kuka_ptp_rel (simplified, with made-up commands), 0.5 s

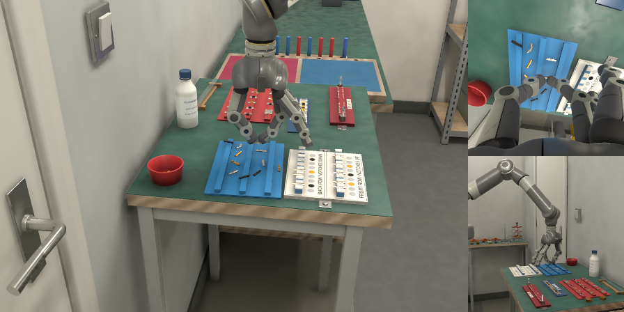R joints 7 51 -36 98 27 52 106, 537 -319 66, 1 0 -100, -100 4 -1, 1, tips 0 -13 176, 30 103 172, 0 11 178, -30 102 173. Torso joints 808. Base. Camera 636 616 536, -4 -87 -49, -100 5 -1

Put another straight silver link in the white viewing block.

PTP_REL {A1 -2.11, A2 -7.27, A3 -0.38, A4 16.76, A5 6.51, A6 -9.91, A7 3.29}
GRIP(0.0)
SET_torso({t1 -1.1})
